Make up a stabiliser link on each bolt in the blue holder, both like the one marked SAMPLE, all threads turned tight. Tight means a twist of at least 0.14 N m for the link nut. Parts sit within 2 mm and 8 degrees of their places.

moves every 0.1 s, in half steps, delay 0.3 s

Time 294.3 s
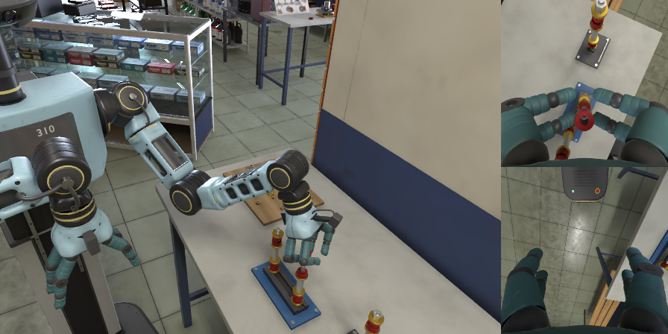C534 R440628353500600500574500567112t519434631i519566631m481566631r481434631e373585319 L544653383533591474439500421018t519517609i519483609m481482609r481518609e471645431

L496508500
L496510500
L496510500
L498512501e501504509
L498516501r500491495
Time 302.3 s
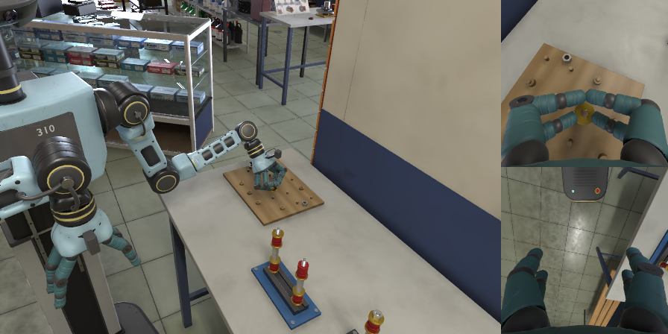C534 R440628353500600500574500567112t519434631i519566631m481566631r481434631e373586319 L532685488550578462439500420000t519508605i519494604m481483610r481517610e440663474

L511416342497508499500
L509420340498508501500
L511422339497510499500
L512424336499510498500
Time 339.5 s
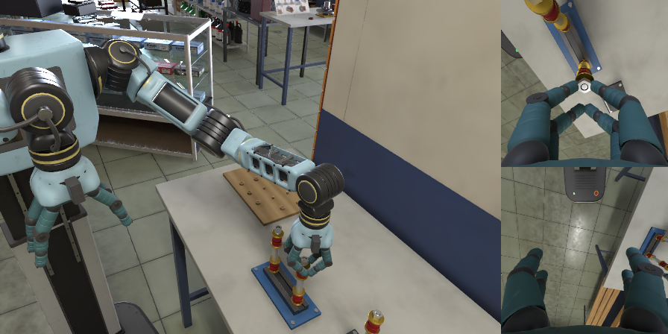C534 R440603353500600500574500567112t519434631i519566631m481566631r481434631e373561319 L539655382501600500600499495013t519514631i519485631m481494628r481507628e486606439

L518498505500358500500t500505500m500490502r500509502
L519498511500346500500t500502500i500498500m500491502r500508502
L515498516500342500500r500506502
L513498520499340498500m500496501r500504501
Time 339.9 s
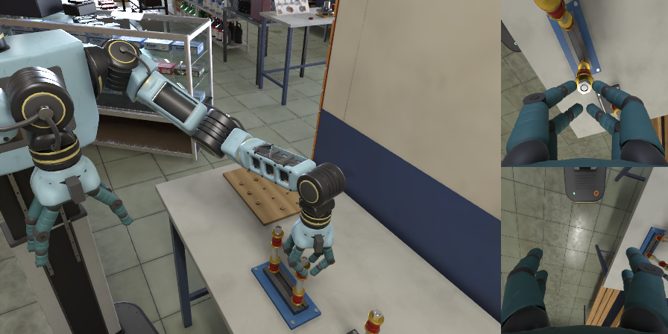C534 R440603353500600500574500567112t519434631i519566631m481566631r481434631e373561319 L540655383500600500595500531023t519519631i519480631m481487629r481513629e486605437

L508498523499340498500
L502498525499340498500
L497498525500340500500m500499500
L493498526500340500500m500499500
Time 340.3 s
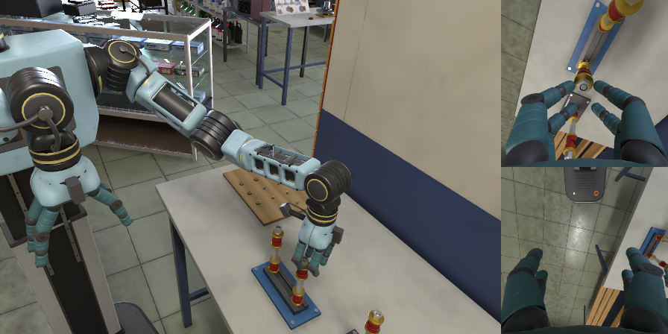C534 R440603353500600500574500567112t519434631i519566631m481566631r481434631e373561319 L543655385500600500548500588024t519520631i519479631m481482631r481519631e485605436

L487498525500338500500
L481498522500338500500
L477498519500338500500
L475500516500340500500
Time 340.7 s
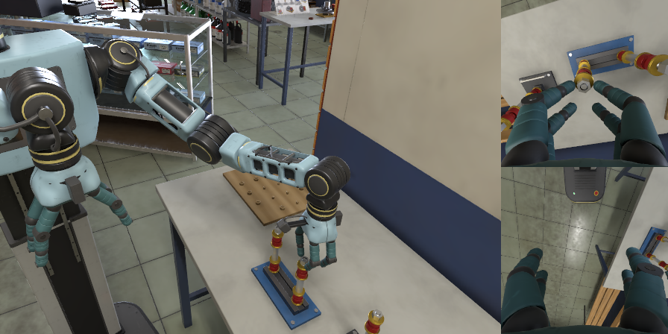C534 R440603353500600500574500567112t519434631i519566631m481566631r481434631e373561319 L543655389500600500464500593024t519520631i519480631m481480631r481520631e483608436

L473500510500340500500
L472498504500340500500
L470498498500340500500
L471498492500338500500
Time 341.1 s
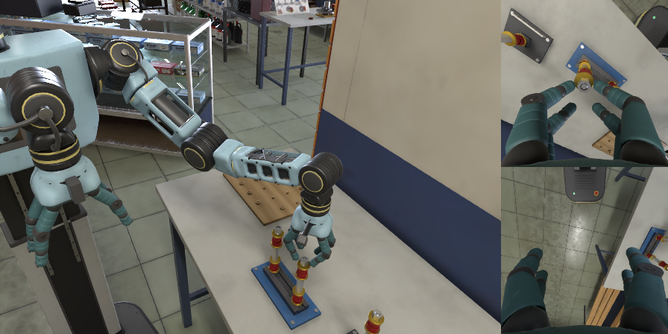C534 R440603353500600500574500567112t519434631i519566631m481566631r481434631e373561319 L540655392500600500402500522024t519520631i519480631m481480631r481520631e478615436

L475500487500338500500
L478498483502338499500
L483498480502340499500
L488498477502340499500
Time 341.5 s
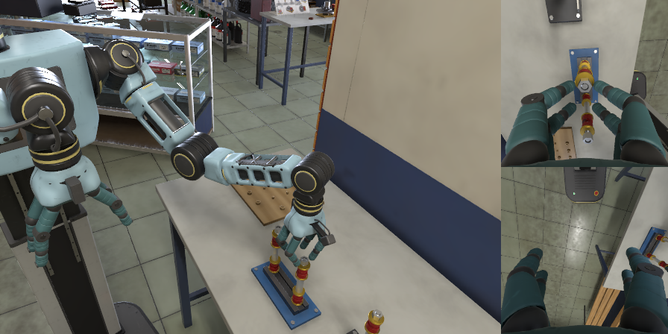C534 R440603353500600500574500567112t519434631i519566631m481566631r481434631e373561319 L536655391500600499415500448024t519520631i519480631m481480631r481520631e474618432

L492498477500340500500
L496498479500366500500t500494500i500505500m500505500r500495500
L496498486500412500500
L497498492502454499500t500494500i500505500
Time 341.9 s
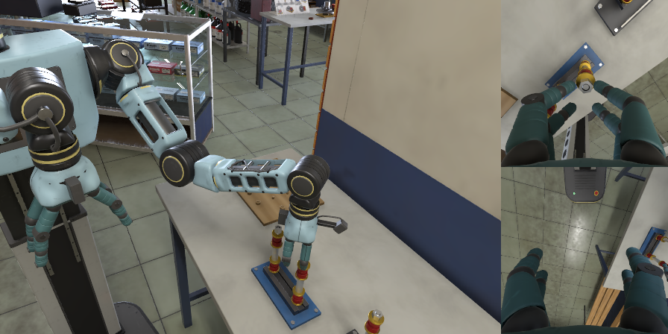C534 R440603353500600500574500567112t519434631i519566631m481566631r481434631e373561319 L534655387500600500496500400024t519520631i519480631m481480631r481520631e468617423

Lt500498500i500501500m500501500r500499500
Lt500494498i500506498m500506498r500494498
Lt500491496i500512495m500511495r500489495
Lt500490495i500514494m500513494r500487494
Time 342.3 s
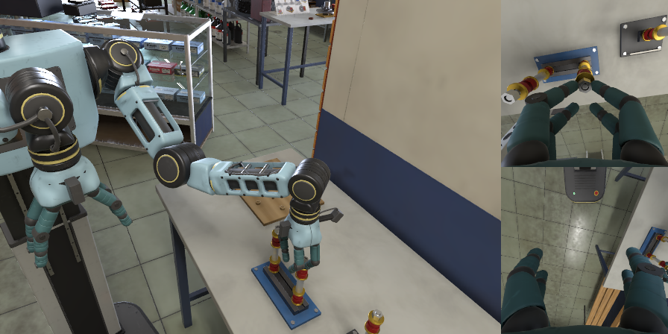C534 R440603353500600500574500567112t519434631i519566631m481566631r481434631e373561319 L534655385500600500533500406015t519516632i519484631m481484631r481515631e467615420

hold
Lt500490495i500514494r500494497
L495496508500526500500t500488495i500516493m500508497r500492497
L495496515500572500500t500486494i500519491m500511495r500489495
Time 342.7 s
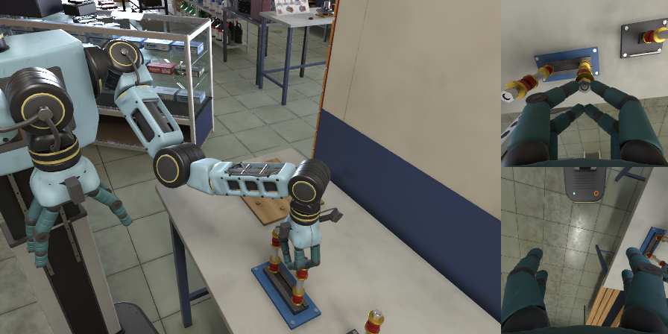C534 R440603353500600500574500567112t519434631i519566631m481566631r481434631e373561319 L534655385500600500535500406012t519514631i519486630m481493627r481506627e467615419

L495496522500616500500t500485494i500521490m500512494r500488494
L500496526500644500500
L503496527500656500500i500520490
L509498525500660500500t499486494m500511494r500489494
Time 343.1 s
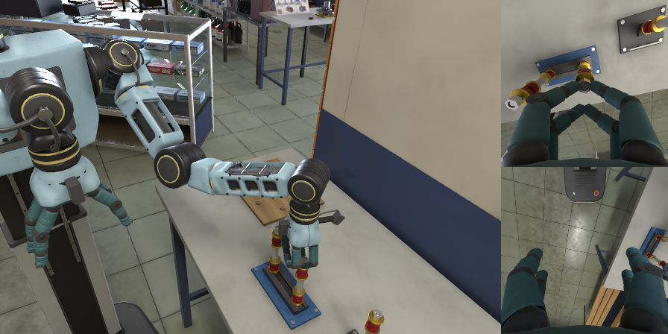C534 R440603353500600500574500567112t519434631i519566631m481566631r481434631e373561319 L534655386500600500515500401012t519514630i519486630m481494627r481506627e467616420

L514498522500662500500t499487494i500519491m500510495r500490495
L517498520500662500500
L520496513500662500500t500487495i500518492m500509496r500491496
L523496509500662500500
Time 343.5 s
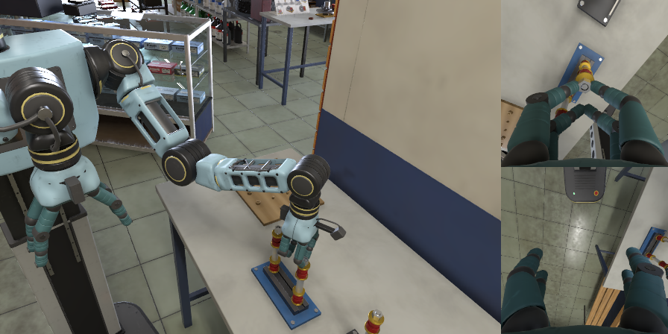C534 R440603353500600500574500567112t519434631i519566631m481566631r481434631e373561319 L535655390500600501438501422011t519514630i519486630m481494627r481505627e470618427

L523496502501662502500
L522496498501660502500
L521496492501660502500t500488495
L517498486498660501500i500517492m500508496r500492496
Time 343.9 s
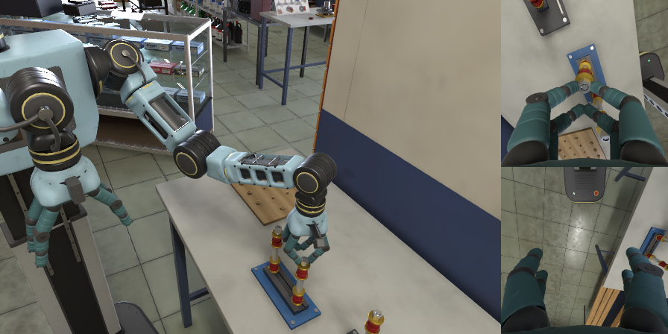C534 R440603353500600500574500567112t519434631i519566631m481566631r481434631e373561319 L539655392501600500400501498012t518514630i519486630m481494627r481506627e475617433

L514498484498660501500t500489495r500493496
L509498480498660501500t500489496i500516493m500507497
L502498477500660500500
L498496478500660500500m500507496
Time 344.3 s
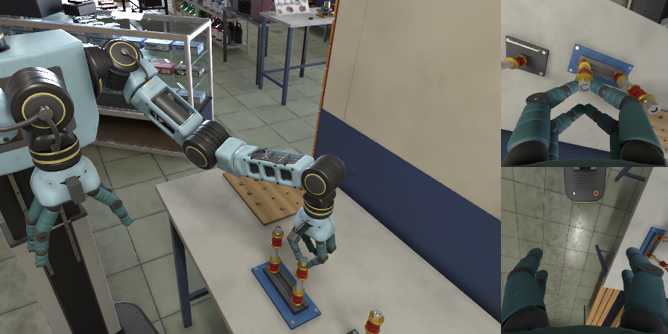C534 R440603353500600500574500567112t519434631i519566631m481566631r481434631e373561319 L543655390500600500443500582012t518514630i519486630m481494627r481506627e482610436

L492496477500660500500
L487498480500660500500
L481498481500660500500
L479498485500662500500
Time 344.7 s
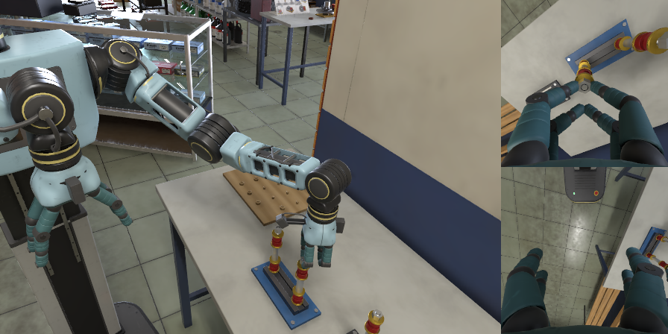C534 R440603353500600500574500567112t519434631i519566631m481566631r481434631e373561319 L543656386500600500526500597012t518514631i519486630m481494627r481506627e484606435

L474498488500662500500
L472498494500662500500
L474498500500636500500t500495498i500508497m500503499r500497499
L482498502500590500500t500501500i500501500m500500501r500501500
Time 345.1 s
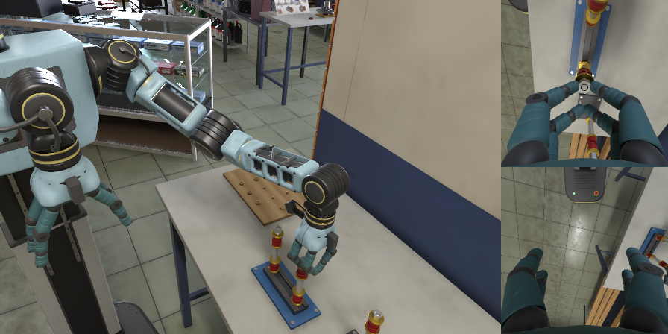C534 R440603353500600500574500567112t519434631i519566631m481566631r481434631e373561319 L541656383500600500591500542012t518514631i519486630m481494627r481506627e485605436

L492498503500520500500t500502500i500498500m500498500r500502500
L506498501500446500500t500504500i500496500m500496500r500504500
L514498503500390500500i500496500
L519496507500358500500m500497500
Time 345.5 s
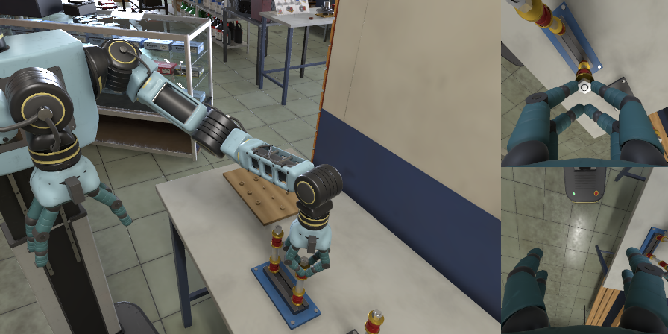C534 R440603353500600500574500567112t519434631i519566631m481566631r481434631e373561319 L538656382500600500599500487014t518515631i519485631m481493628r481507628e486606439

L519498511500346500500t500502500m500494502r500506502
L515498516500342500500m500493502r500508502
L513498520499340498500m500493503r500508503
L508498523499340498500m500494502r500506502
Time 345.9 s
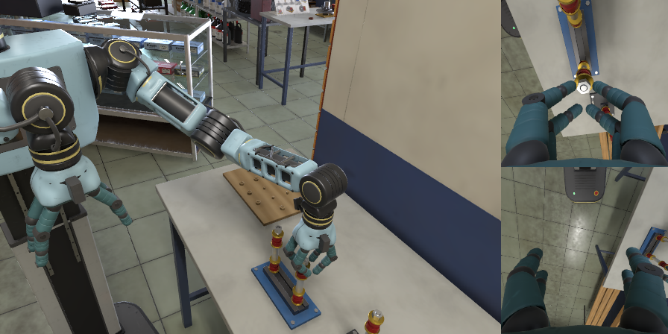C534 R440603353500600500574500567112t519434631i519566631m481566631r481434631e373561319 L541655383500600500591500541021t518518631i519481631m481489628r481510628e485605437

L502498525499340498500i500499500
L497498525500340500500r500502501
L491498527500338500500
L487498525500338500500
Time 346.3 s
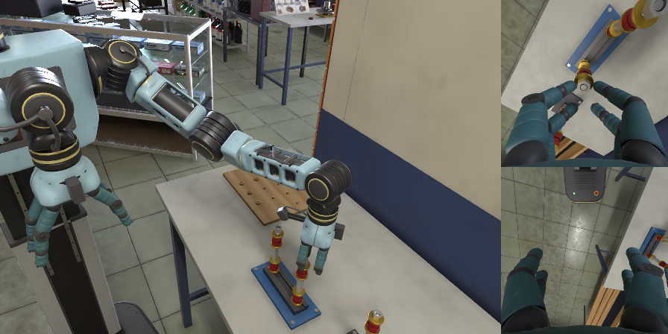C534 R440603353500600500574500567112t519434631i519566631m481566631r481434631e373561319 L543655386500600500518500598023t518520631i519481631m481482631r481518630e484607436

L483498522500340500500r500501500
L479498518500340500500
L475498516500340500500
L470498509500338500500
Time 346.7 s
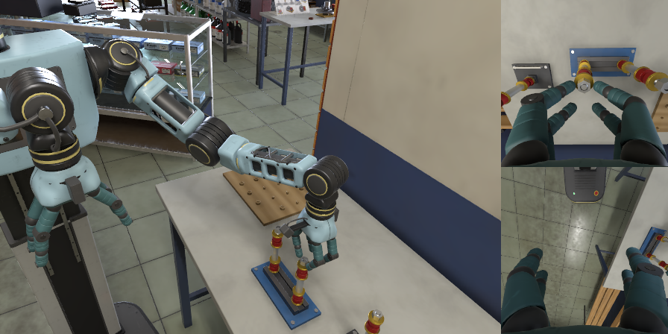C534 R440603353500600500574500567112t519434631i519566631m481566631r481434631e373561319 L543655390500600500445500583024t518520631i519480631m481481631r481519631e482610437

L470498505500338500500
L470498498500338500500
L472500494500340500500
L475500487500340500500
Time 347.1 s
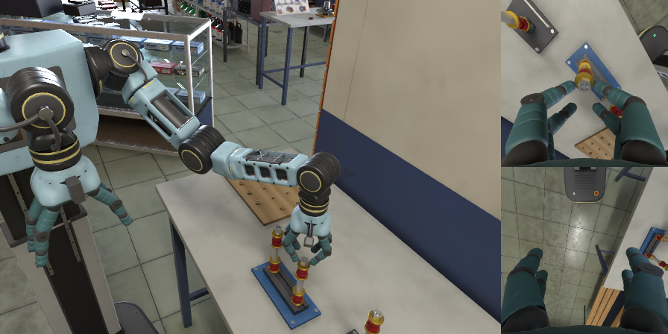C534 R440603353500600500574500567112t519434631i519566631m481566631r481434631e373561319 L539655392500600499400500500024t518520631i519480631m481481631r481520631e476616435

L478500483500340500500
L483498480500340500500
L488498477500340500500
L492498477501340502500
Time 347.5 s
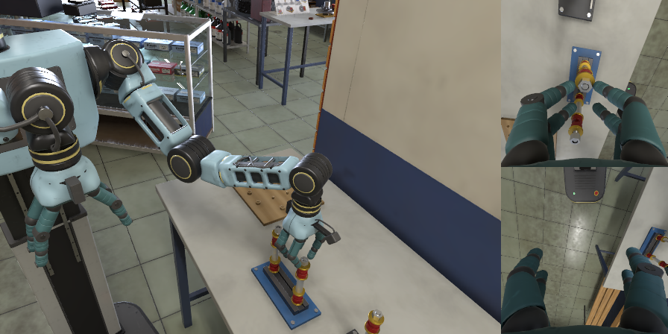C534 R440603353500600500574500567112t519434631i519566631m481566631r481434631e373561319 L536656391500600499428500431024t518520631i519480631m481481631r481520631e472619431

L496498479502366499500t500496500i500504500m500504500r500495500
L498498485502410499500
Lt500496500i500504500m500504500
Lt500501500i500504500m500504500r500496500
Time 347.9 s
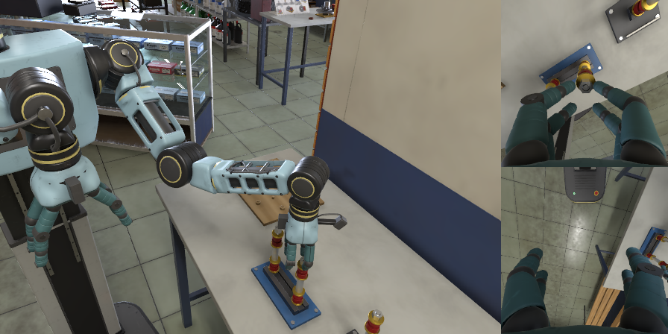C534 R440603353500600500574500567112t519434631i519566631m481566631r481434631e373561319 L534656387500600499515499401023t518519631i519480631m481481631r481520631e467616421

Lt500498499i500503499m500503499r500497499
Lt500491497i500513495m500513495r500487495
Lt500482492i500525487m500524487r500475487
Lt500477489i500531482m500529482r500470482
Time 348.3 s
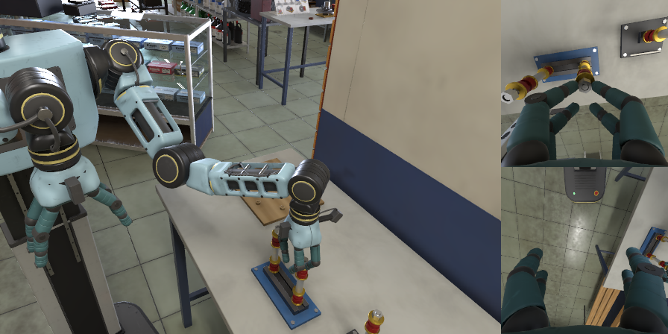C534 R440603353500600500574500567112t519434631i519566631m481566631r481434631e373561319 L534656385500600500534500406017t518517631i519484631m481485631r481515631e466615419

Lt500480490i500528484m500521487r500479487
L496496505500526500500t500481492i500527486m500519490r500481489
L494496513500572500500t500482492i500526486m500517490r500482489
L495496522500616500500t500483493i500525487m500517491r500483490
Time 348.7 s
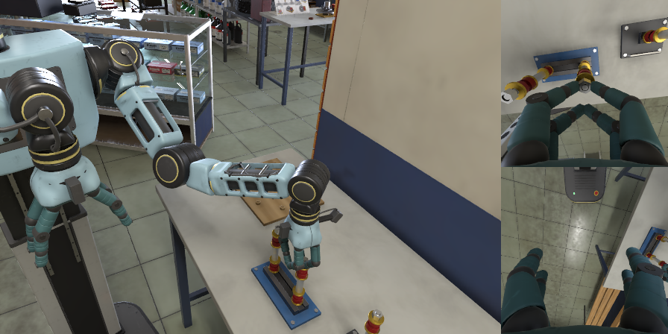C534 R440603353500600500574500567112t519434631i519566631m481566631r481434631e373561319 L534656385500600500534500406011t518514630i519487630m481495627r481505627e466615419

L497498525500642500500t500484493i500524487m500516491r500484491
L503498527500654500500t500485494i500523489m500515492r500485492
L509498525500658500500i500522489m500514492r500486492e535502551
L514498522500660500500t500486494i500521490m500513493r500487493
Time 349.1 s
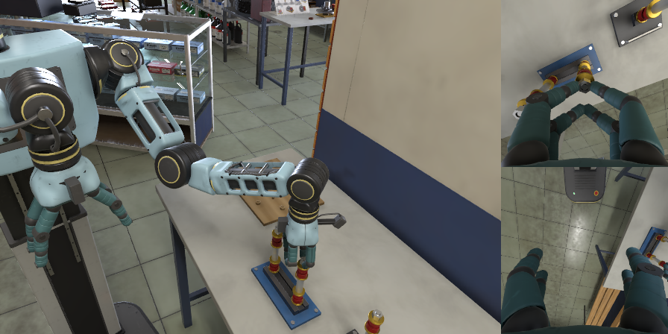C534 R440603353500600500574500567112t519434631i519566631m481566631r481434631e373561319 L534656388500600500486500401011t518514630i519487630m481495627r481505627e468618423

L516498518501660502500
L520498513501662502500t500487494i500520490m500512494r500488493
L521498508500662500500t500487495i500520491m500511495r500489494
L523498502500660500500
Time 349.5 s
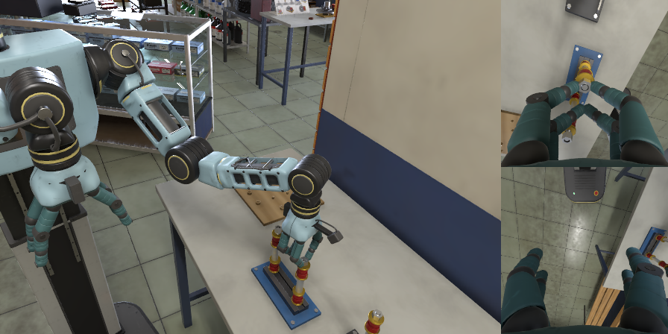C534 R440603353500600500574500567112t519434631i519566631m481566631r481434631e373560319 L536656391501600500422501437011t518514630i519486630m481494627r481505627e471618429

L522498498500660500500
L521498492500660500500t500488495i500519491
L517498486500660500500
L513498483500660500500i500518492m500510495r500490495
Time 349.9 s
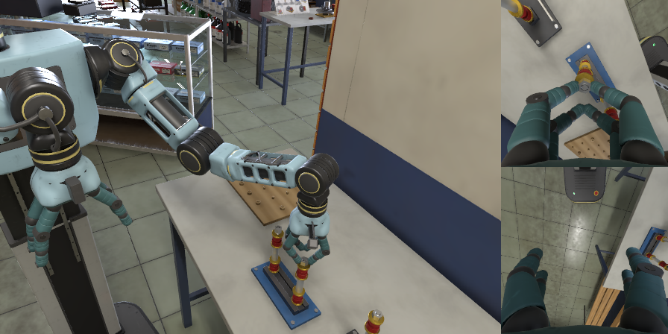C534 R440603353500600500574500567112t519434631i519566631m481566631r481434631e373560319 L540656391501600500405500530012t518514630i519486630m481494628r481505628e478614436

L509498480500660500500t500489496
L503498479500660500500
L498498478500660500500m500509495
L492498477500660500500i500517492r500491495
